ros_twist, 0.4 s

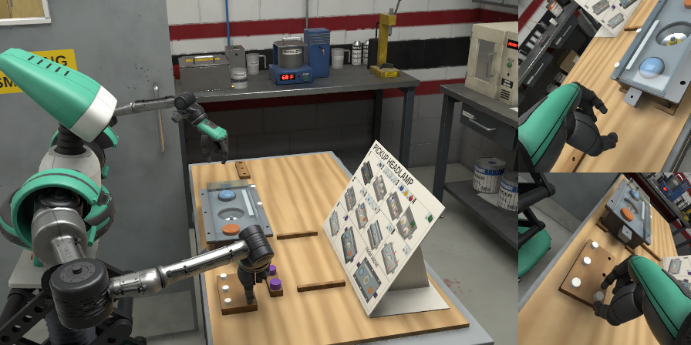R 461 -315 51, 2 1 -100, 4 100 1, 12, tips 15 27 124, 15 66 125, 6 43 74, -10 40 66, -21 39 59. L 449 318 136, 1 0 -100, -87 49 -1, 22, tips 15 -21 124, 15 -73 125, 6 -43 74, -10 -40 66, -21 -39 59. Base. Camera 348 -1269 773, 14 91 -40, 99 -17 -3

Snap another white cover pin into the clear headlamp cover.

right_twist: {linear: {x: 0.000, y: 0.000, z: -0.010}, angular: {x: 0.00, y: 0.00, z: 0.00}}
right_gripper: {position: 0.013}
right_thumb: {thumb_x: 0.000, thumb_y: 0.000, thumb_z: 0.000}
right_index: {index_x: 0.001, index_y: -0.006, index_z: 0.001}
right_middle: {middle_x: 0.000, middle_y: 0.000, middle_z: 0.000}
right_ring: {ring_x: 0.000, ring_y: 0.000, ring_z: 0.000}
right_little: {little_x: 0.000, little_y: 0.000, little_z: 0.000}
left_twist: {linear: {x: 0.000, y: 0.000, z: 0.000}, angular: {x: 0.00, y: 0.00, z: 0.00}}
left_gripper: {position: 0.022}
left_thumb: {thumb_x: 0.000, thumb_y: 0.000, thumb_z: 0.000}
left_index: {index_x: 0.000, index_y: 0.000, index_z: 0.000}
left_middle: {middle_x: 0.000, middle_y: 0.000, middle_z: 0.000}
left_ring: {ring_x: 0.000, ring_y: 0.000, ring_z: 0.000}
left_little: {little_x: 0.000, little_y: 0.000, little_z: 0.000}
cmd_vel: {linear: {x: 0.000, y: 0.000}, angular: {z: 0.000}}
